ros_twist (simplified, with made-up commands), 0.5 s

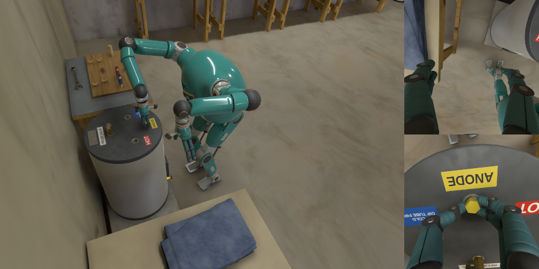R 441 -20 815, 1 0 -100, 22 98 1, 15, tips 0 -17 144, 12 17 145, -12 14 145. L 424 428 1029, 0 0 -100, 0 -100 0, 126, tips 0 75 145, 12 -74 147, -12 -74 147. Base. Camera 813 1166 2001, -38 -57 -73, -85 52 3

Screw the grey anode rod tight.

right_twist: {linear: {x: -0.002, y: 0.002, z: 0.000}, angular: {x: 0.02, y: 0.00, z: -2.21}}
right_gripper: {position: 0.000}
right_thumb: {thumb_x: 0.000, thumb_y: 0.008, thumb_z: -0.004}
right_index: {index_x: 0.000, index_y: -0.006, index_z: -0.003}
right_middle: {middle_x: 0.000, middle_y: -0.006, middle_z: -0.004}
left_twist: {linear: {x: 0.000, y: 0.000, z: 0.000}, angular: {x: 0.00, y: 0.00, z: 0.00}}
left_gripper: {position: 0.126}
left_thumb: {thumb_x: 0.000, thumb_y: 0.000, thumb_z: 0.000}
left_index: {index_x: 0.000, index_y: 0.000, index_z: 0.000}
left_middle: {middle_x: 0.000, middle_y: 0.000, middle_z: 0.000}
cmd_vel: {linear: {x: 0.000, y: 0.000}, angular: {z: 0.000}}
